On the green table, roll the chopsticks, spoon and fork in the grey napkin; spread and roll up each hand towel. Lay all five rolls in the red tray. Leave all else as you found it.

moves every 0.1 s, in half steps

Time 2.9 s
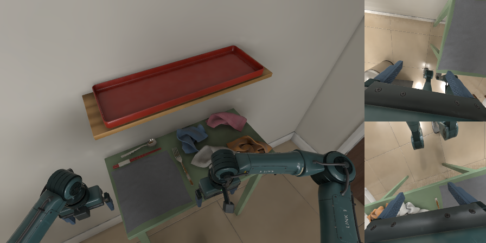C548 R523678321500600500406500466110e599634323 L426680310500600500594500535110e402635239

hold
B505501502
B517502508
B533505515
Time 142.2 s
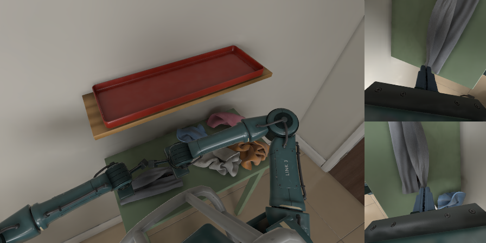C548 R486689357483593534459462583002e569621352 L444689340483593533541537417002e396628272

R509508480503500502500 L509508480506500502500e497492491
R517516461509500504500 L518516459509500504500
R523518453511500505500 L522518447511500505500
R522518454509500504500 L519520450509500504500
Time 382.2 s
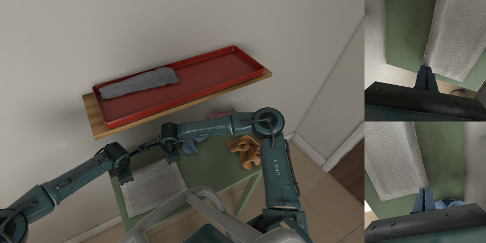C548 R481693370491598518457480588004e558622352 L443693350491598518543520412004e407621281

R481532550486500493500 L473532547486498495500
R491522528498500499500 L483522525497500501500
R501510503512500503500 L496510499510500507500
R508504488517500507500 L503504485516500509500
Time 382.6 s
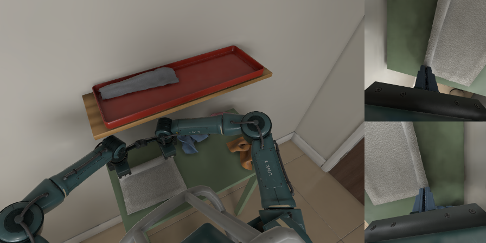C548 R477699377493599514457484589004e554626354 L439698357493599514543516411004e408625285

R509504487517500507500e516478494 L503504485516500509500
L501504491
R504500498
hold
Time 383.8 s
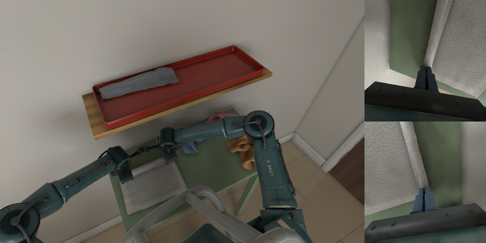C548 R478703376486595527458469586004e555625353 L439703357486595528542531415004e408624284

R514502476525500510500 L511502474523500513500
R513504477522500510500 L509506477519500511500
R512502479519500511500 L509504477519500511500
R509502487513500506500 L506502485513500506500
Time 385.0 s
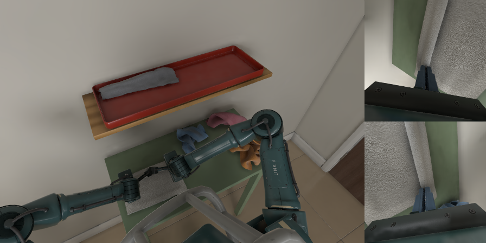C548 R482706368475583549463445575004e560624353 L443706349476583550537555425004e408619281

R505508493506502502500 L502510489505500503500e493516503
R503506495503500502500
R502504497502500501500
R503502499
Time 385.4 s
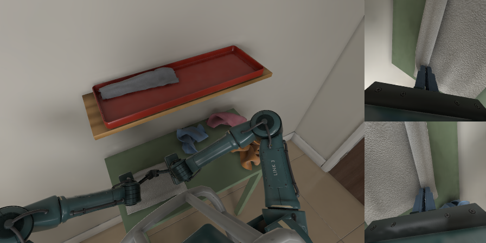C548 R482707367474582551464442574004e560625354 L444707348475582552536557426004e407621281

hold
R502500501500500500518 L498502499500500500518
R503500499 L499502497
R502498497 L502500497
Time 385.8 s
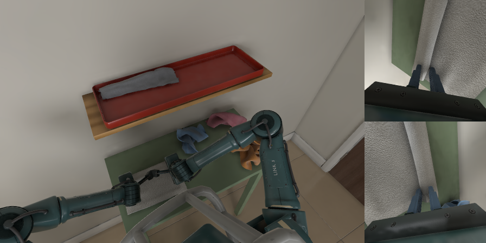C548 R482707367474582552464442573022e561625354 L444707347475582552536557426022e407621281

R502498497 L502498497499498502500
R502498497 L502498497
R502498497 L503496495500500500500
R502496494498500499508 L505494493500502500508
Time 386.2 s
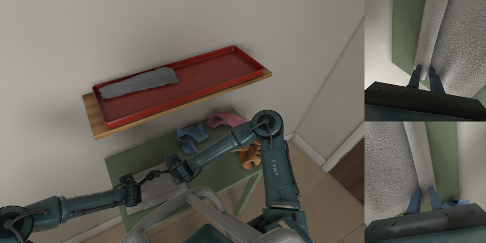C548 R483707366474582551464443574022e561624353 L444706346475582551536557426023e407620281

R506486485493500495500 L506486487495500497500
R510474478489500495500 L511476481487500494500
R511468476487500494500 L513468477486500493500
R513472475484500491500 L513470475486500493500
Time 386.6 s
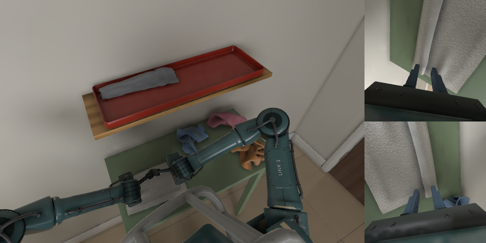C548 R485701362478587545462450578030e563621352 L446701342478587544538549422030e406617278

R513482470481500489500 L515482471482500490500
R517492465476500489500 L515492467476500489500
R518496464475500487503 L517496468475500487503
R519496465475500487500 L517496468475500487500
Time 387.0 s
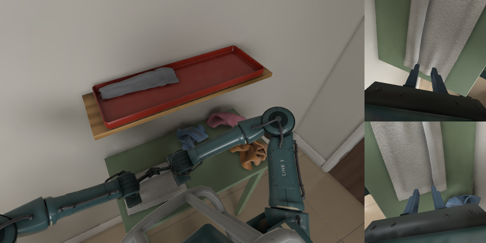C548 R489699354486595529458468585033e565619351 L450699335486595529541532415033e405616275

R518496464475500487500 L517496465475500487500
R515498467476500489500 L515496467476500489500
R509498480486500493500 L509498480486500493500
hold
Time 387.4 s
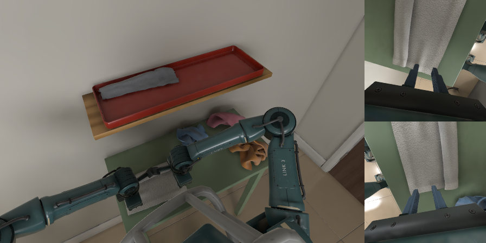C548 R491699349492598516457483588033e566620351 L452698330492598516543518411033e403617275

R501500498
hold
R501504498e497494498 L501504498498500499500
R505520486495500497500 L504520491494500498500e503504507
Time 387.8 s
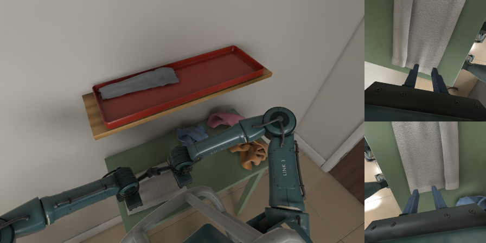C548 R492699348492599515457483589033e566619351 L452699329493599515543517411033e403617275

R506538470491500496500 L506538480491498496500e502512511
R509546462489500495500 L508546474487498494500
R508544464489500495500 L508544474487500494500
R504532476 L505532486
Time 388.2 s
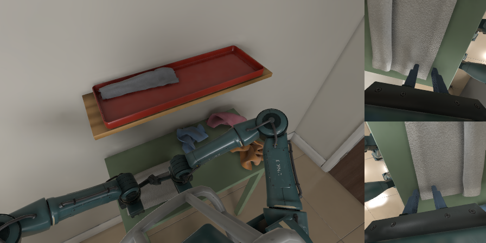C548 R493709341496600508456492590033e563623353 L454708324496600506544507410033e403621277

R501518491 L501518496
R500510500 L500510500
R500508500498500499493 L500508500500500500493
R499506502 L499506502
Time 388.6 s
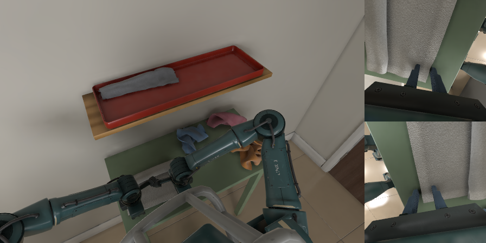C548 R493711341497600507456492590029e562624353 L454710324496600507544507410026e403623278

R499504504500500500487 L499504502498500499491
R499504504 L498504503
R499504504498500499493 L497504505498500499494
R498504506 L497504505
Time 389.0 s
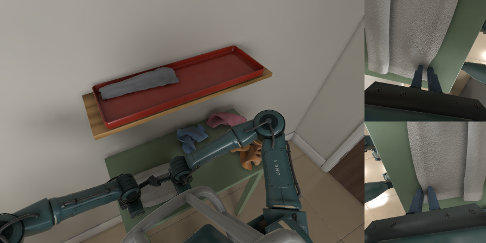C548 R493711341496600507456492590015e562624353 L454710325497600506544507410014e403623278

L498504503
L498504503
hold
hold
R498504506495500497495 L497504505497500498495
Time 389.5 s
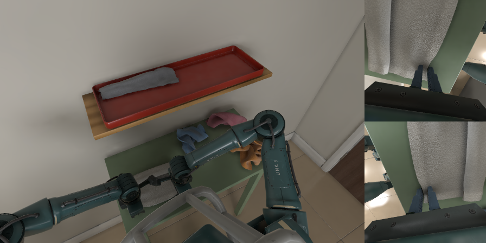C548 R493711341497600507456492590015e562625354 L454710325497600506544506410014e403623278

R497504508492500497500 L495502507494500498500
R497504505494500498497
L499504502498500499497
R500506500498500499497
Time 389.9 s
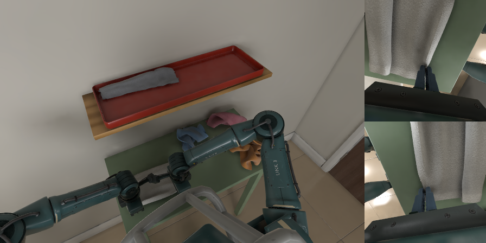C548 R492710342498600503456496590006e562626354 L453710326498600503544504410003e403624279

hold
hold
L498504499499500502497
hold
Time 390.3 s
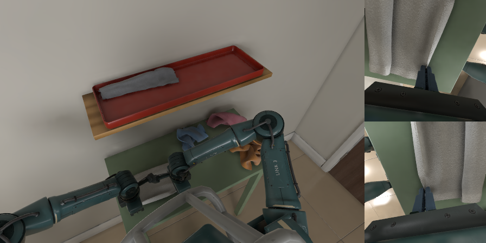C548 R492710343498600503456496590004e562626354 L453710326498600503544504410003e403624279

R503506499501500498504
L500504500498500499504
hold
hold
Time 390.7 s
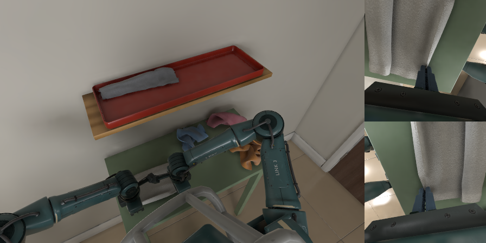C548 R492710343498600504456496590004e562625354 L453710326498600503544503410003e403624279

R497484512502500501500 L493484510503500502500
R490462525506500502500 L487464523507500505500
R485452533513500506500 L484456530513500506500e505470489
R482452536519500508500 L484458530516500509500
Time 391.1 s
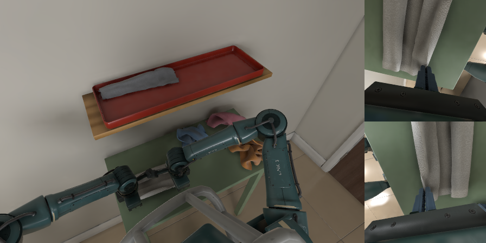C548 R490704347496600508456491589004e563623353 L451704330496600508544509410003e403621277

R482454536520500509500 L485460533519500511500
R482456536520500509500e503472488 L485462533520500509500
R480462540519500511500e503474488 L483466535520500509500
R478468543520500509500 L480470537519500511500
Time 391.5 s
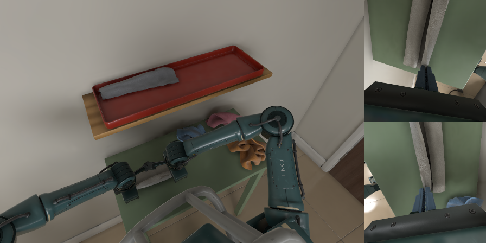C548 R486695355489597522457475587004e564617350 L448696337489597522542525413003e404616275

R479474544519500508500 L480476540519500511500
R479476544518500510500 L480480540519500508500
R478496546518500510500 L480496540519500508500
R477518547519500508500 L479516541516500509500e508504513
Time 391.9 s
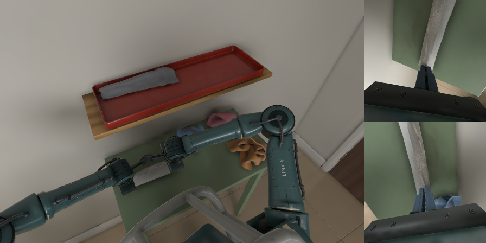C548 R481690364483592535460461583004e563616350 L444692346483592535540539417003e405615275

R477534547 L478530543510500507500
R478536546 L477532540503500502500
R483534535496500499500 L484532530497500498500
R489532524491500496500 L488528521491500496500
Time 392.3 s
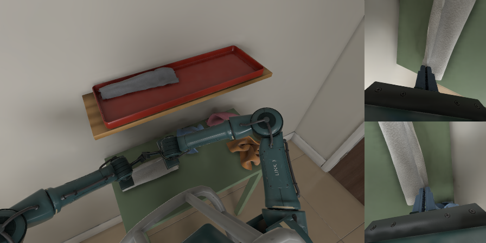C548 R477698374481591538460458581004e558621352 L439699354481591538540542419003e406619279

R491530520489500495500 L491526516489500495500
R492526519489500495500 L493524514489500495500
R495516511 L494514508493500495500
L499504502
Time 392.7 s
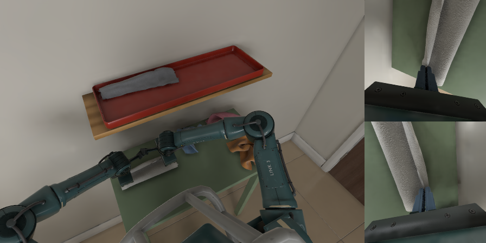C548 R475703377484594531459465584004e555626354 L438703357485594531541535416003e407624282

L500500500500500500500
R502500501 L500500500
hold
hold
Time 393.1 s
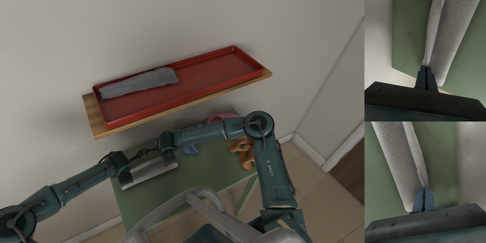C548 R475703377484594531459465584004e555626354 L438703357485594531541534416003e407624282

R498504506490500493500 L498504503491500496500
R496510509482502490500 L495508507481500492500
R495514511478500490500 L494512508478500490500
R497512512479500488500 L494510508480500491500
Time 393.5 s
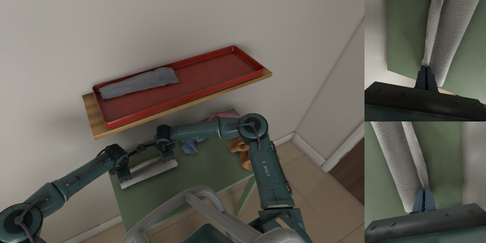C548 R474705379490598519457479588004e552629354 L437705359491598519543521412003e407627285

R497510512479500488500 L494508508478498490500
R496510509476500489500 L495508507476498489500
R497510508475500487500 L495508507475500487500e525524527
R498510506477500487500 L497508505476500489500
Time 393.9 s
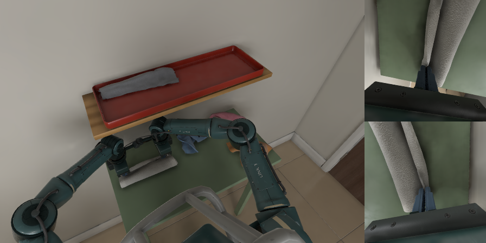C548 R473707381499600501456499590004e544635355 L437706360499600501544501410003e411633290

R499506504486500493500 L496506502485500494500
hold
hold
L500500500500500500500
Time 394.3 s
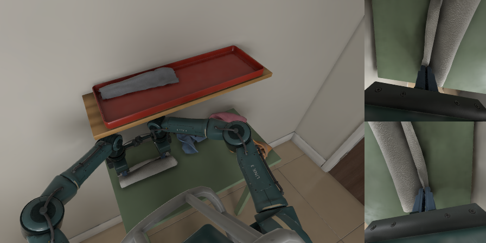C548 R473708381501600497456503590004e541637354 L436707361501600497544497410003e414635292

R502500501501500498510 L499500502500500500511
R501500503 L497500501502500501500
R498502503503500502500 L499502502503500502500
R496504502 L498502503503500502500
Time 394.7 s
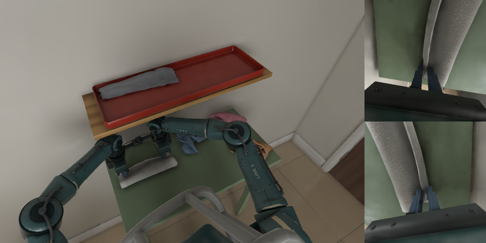C548 R473708382500600499456501590014e541637354 L436707361500600498544498410014e413635292

R497502505503500502500 L498502506503500502500
R495502511506500502500 L495502511506500502500
R491502516508500503500 L494502515506500502500
R490502518508500503503 L492504519506500502503
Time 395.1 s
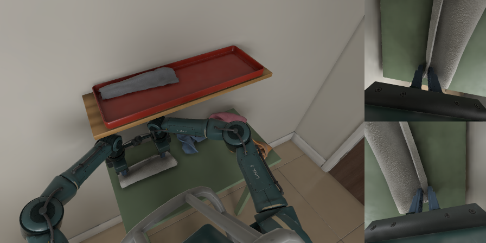C548 R472708384499600503456497590014e541637354 L435708363499600502544502410014e413635292

R491504520507500505504 L491502520507500505504
R489502524508500506500 L487500525511500505500
R486494527513500506512 L486494527514500507512
R490470518514500505500 L490472518514500507500
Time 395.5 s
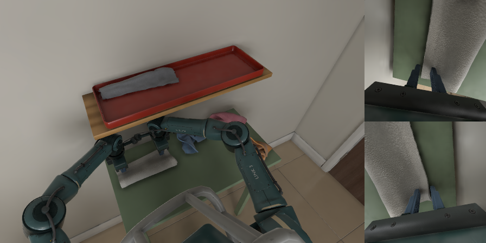C548 R469708389495599510456489589030e540638354 L432707369494599510544512411030e414636293

R500450500511500505523e517458497 L499450502511500505523e493462485
R513454475503500502500 L510454478502500501500e489460480
R523472453496500499500 L520472460497500498500
R527484443494500498500 L523484455493500495500
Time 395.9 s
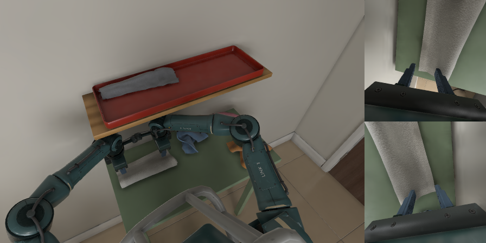C548 R472700384494599512456486589050e545630354 L434699364494599512544514411050e412629289

R527484446495500497500 L522484457
R518488466 L514490473496500499500
L504496491
R500502500 L500500500498500499500
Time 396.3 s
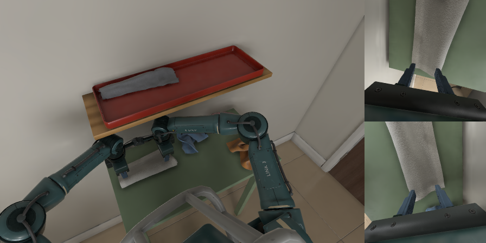C548 R476697377495599510456489589050e550626353 L437697359495599509544511411050e410626286

hold
R501504496496500499511 L502506497498500499505
R512526479489500495500 L515528479489500495500
R521548466482500490500 L525548464482500490500e502518508
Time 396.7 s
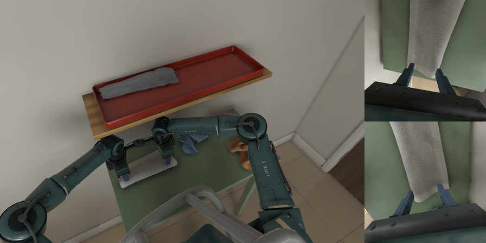C548 R476700375497600506456493590061e550628354 L438699357497600506544507410055e409628287

R516548472486500493500 L519546472486500493500e503518509
R507534490 L507534490
R501526498 L499528497
R500526500 L498524499
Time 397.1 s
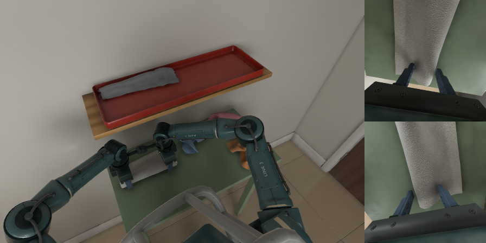C548 R479708372500600500456500590061e550632355 L441707353500600500544500410055e409631288

R500516500 L500514500
hold
hold
R500502500500500500494 L500502500500500500494
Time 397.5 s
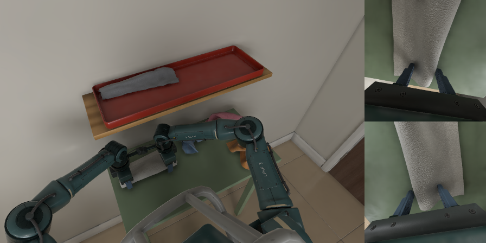C548 R479710372500600500456500590061e550633355 L441709353500600500544500410054e409632288

hold
hold
R500500500
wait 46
R500502500498500499493 L500502500498500499493
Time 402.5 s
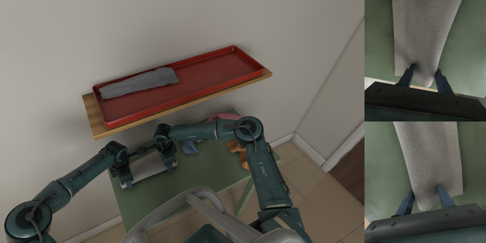C548 R479710372500600500456499590055e550633355 L441709353500600500544500410049e409632288

hold
R500500500 L500500500
hold
R500500500500500500493 L500500500500500500495
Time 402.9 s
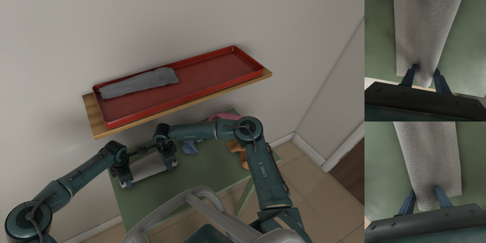C548 R479710372500600500456500590048e549633355 L441709353500600500544500410042e409632288

hold
R500498500500500500494 L500498500500500500495
R500496500 L500498500
R500496500500500500494 L500498500500500500495
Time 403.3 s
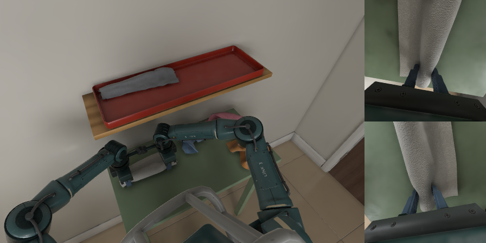C548 R479709372500600500456500590035e549633355 L441708353500600500544500410033e409632288

R500496500 L500496500
R500496500500500500493 L500496500500500500495
R500496500 L500496500
R499496502 L499496502
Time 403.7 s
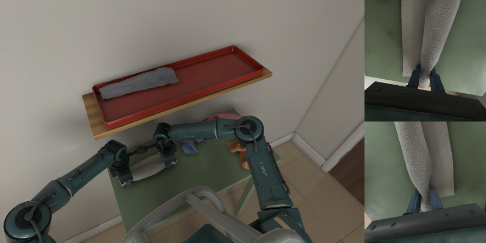C548 R479709372500600500456500590023e550633355 L441708353500600500544500410023e409632288

hold
hold
hold
R500498500500500500497 L500498500500500500497
hold
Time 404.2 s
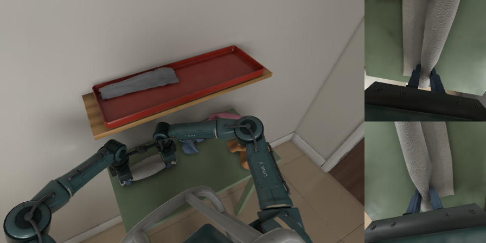C548 R478708372500600500456500590023e549632355 L441707353500600500544500410023e409632288

R500498500500500500497 L500498500500500500497
hold
R500500500500500500497 L500500500500500500497
hold
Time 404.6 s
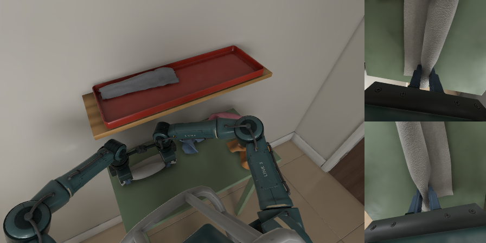C548 R478708372500600500456500590017e549632355 L441707353500600500544500410019e409631288

R500500500500500500497 L500500500500500500497
hold
hold
R506478495505500503500 L506478492505500503500
R513456485511500505497 L514456483511500505500
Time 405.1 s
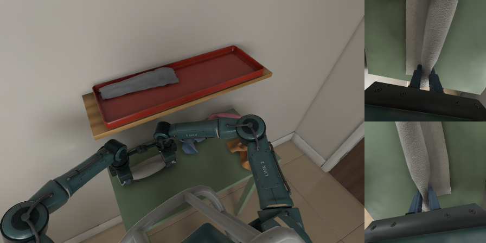C548 R479706371499600501456499590016e551631355 L441706353499600501544501410018e409630287

R519444472514500507500 L521444473514500507500e490450472
R524448465514500507500 L525448466514500507500e493448468
R528448463514502507500 L528448463514500507500e494450467
R529448462514500507497 L529446464513500506500e498452467
